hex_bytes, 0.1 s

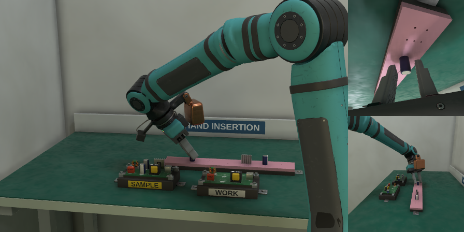R 39 446 1373, 55 82 17, -30 0 95, 29. Camera 491, -1 24 97, 100 2 0

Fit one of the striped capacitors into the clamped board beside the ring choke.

800800800800800800BC9
